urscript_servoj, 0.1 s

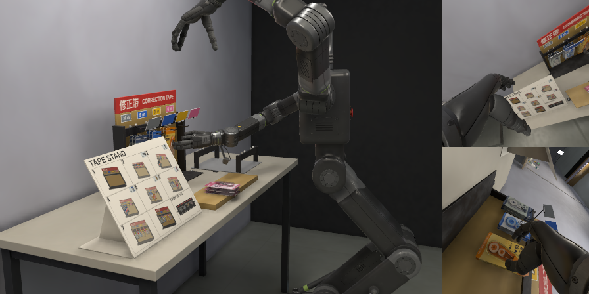R joints 62 43 -88 101 -43 -34 33, 605 -109 163, 98 -14 -16, 16 98 13, 50, tips 15 14 124, 23 79 126, 7 79 126, -10 40 65, -22 40 59. L joints 7 127 32 94 121 -83 22, 370 365 567, 0 0 -100, -100 0 0, 96, tips 15 12 123, 21 -106 124, 4 -106 125, -13 -107 122, -28 -104 102. Torso joints 289. Base. Camera -78 1749 542, 26 -95 -19, -97 -26 -1
servoj([1.0818, 0.7513, -1.5365, 1.7606, -0.7442, -0.5879, 0.5750]) # right
rq_move(123) # right
set_thumb([0.015, 0.014, 0.124]) # right
set_index([0.023, 0.079, 0.126]) # right
set_middle([0.007, 0.079, 0.126]) # right
set_ring([-0.010, 0.040, 0.065]) # right
set_little([-0.022, 0.040, 0.059]) # right
servoj([0.1288, 2.2196, 0.5668, 1.6350, 2.1074, -1.4527, 0.3892]) # left
rq_move(0) # left
set_thumb([0.015, 0.012, 0.123]) # left
set_index([0.021, -0.106, 0.124]) # left
set_middle([0.004, -0.106, 0.125]) # left
set_ring([-0.013, -0.107, 0.122]) # left
set_little([-0.028, -0.104, 0.102]) # left
set_torso([0.289])
set_base([0.000, 0.000, 0.0000])

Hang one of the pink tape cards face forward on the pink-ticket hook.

servoj([1.2817, 0.7972, -1.6738, 1.9077, -0.3002, -0.6258, 0.3518]) # right
rq_move(124) # right
set_index([0.023, 0.079, 0.125]) # right
set_little([-0.021, 0.039, 0.060]) # right
set_base([0.000, 0.000, -0.0002])
